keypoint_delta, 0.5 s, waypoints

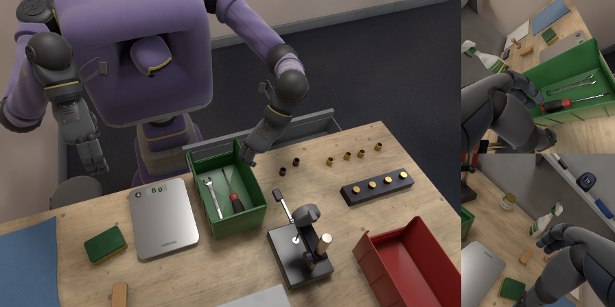R -284 525 402, 0 100 0, 31 0 -95, 83, tips 17 -11 104, 26 92 107, 7 92 107. L 63 659 488, 9 99 6, 70 -11 70, 42, tips 17 -11 105, 26 -69 106, 7 -69 106. Camera 848, -1 80 60, 100 1 0

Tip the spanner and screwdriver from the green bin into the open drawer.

R500500500 L486528485524497474495502520t500500500i500500500m500500500
